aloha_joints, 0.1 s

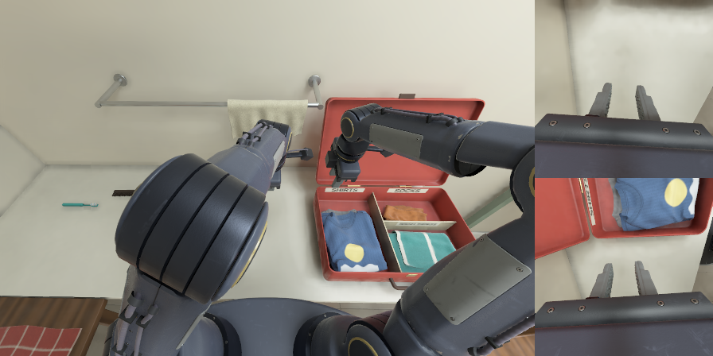R joints -13 18 -4 102 -24 56 -70, 467 -199 318, 15 0 -99, -99 0 -15, 32. L joints -73 48 -56 96 18 48 106, 470 -11 304, 27 0 -96, -96 -1 -27, 35. Torso joints 591. Base. Head 0 50. Camera 50 -2 820, 64 0 -77, 0 -100 0
[-1.269, 0.835, -0.974, 1.675, 0.306, 0.845, 1.851, 0.32, -0.235, 0.318, -0.078, 1.774, -0.416, 0.985, -1.215, 0.29, 0.591, 0.000, 0.000, 0.000, 0.000, 0.874]

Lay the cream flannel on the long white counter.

[-1.301, 0.770, -1.038, 1.671, 0.254, 0.854, 1.839, 0.32, -0.283, 0.310, -0.054, 1.687, -0.414, 1.076, -1.184, 0.34, 0.591, 0.000, 0.000, 0.000, -0.003, 0.872]
